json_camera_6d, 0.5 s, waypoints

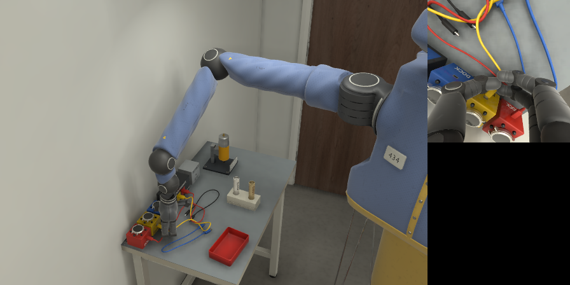R -180 340 1724, -8 75 66, 17 66 -73, 0, tips 0 -7 158, 15 6 159, -15 8 160. Base. Camera 1243, -2 -84 -54
{"arm": {"position": [-0.180, 0.340, 1.724], "rotation": [0.983, -0.053, 0.177, 0.168, 0.661, -0.731], "gripper": 0.000, "thumb": [0.000, -0.007, 0.158], "index": [0.015, 0.006, 0.159], "middle": [-0.015, 0.008, 0.160]}, "base": [0.000, 0.000, 0.000]}

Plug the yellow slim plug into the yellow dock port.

{"arm": {"position": [-0.183, 0.340, 1.725], "rotation": [0.983, -0.052, 0.176, 0.166, 0.662, -0.731], "gripper": 0.000, "thumb": [0.000, -0.005, 0.157], "index": [0.015, 0.004, 0.158], "middle": [-0.015, 0.004, 0.159]}, "base": [0.000, 0.000, 0.000]}
